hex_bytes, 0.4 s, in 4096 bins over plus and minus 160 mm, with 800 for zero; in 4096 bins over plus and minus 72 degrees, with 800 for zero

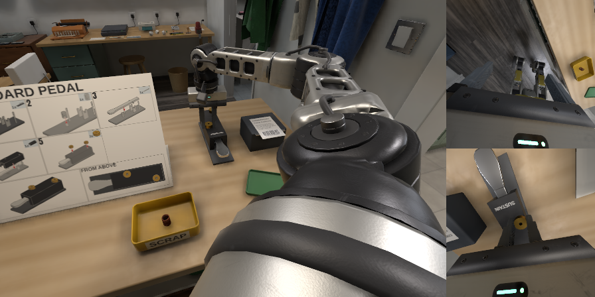R -48 374 574, 0 100 0, -99 0 -15, 24. L -367 134 -73, 0 100 0, 48 0 87, 110. Base. Head -61 40. Camera 449, 0 64 77, 100 0 0

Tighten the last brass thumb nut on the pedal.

800800800800802D46DED800800800800800800000800800800800800
